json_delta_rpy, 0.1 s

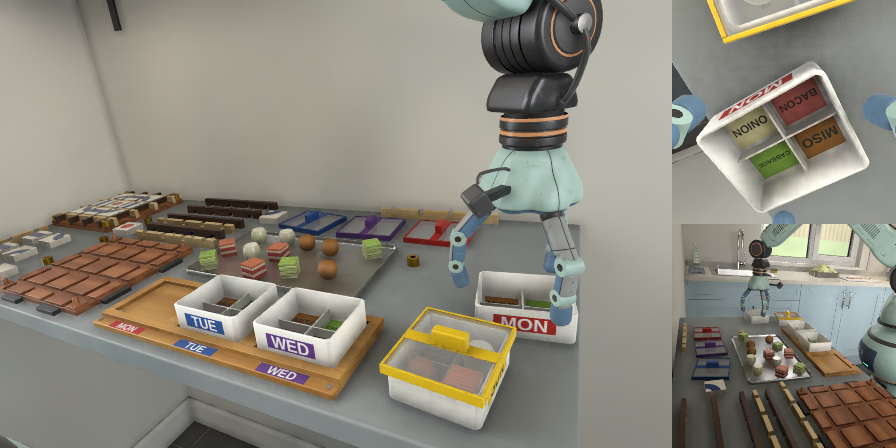R 486 -218 910, -1 1 -100, 62 78 0, 111, tips 0 -63 147, 55 32 147, -55 32 147. Base. Camera 63 -368 1146, 66 67 -34, 68 -73 -11

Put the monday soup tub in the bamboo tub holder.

{"arm": {"position": {"x": 1.1, "y": -1.0, "z": -6.4}, "grip": 0.75}}
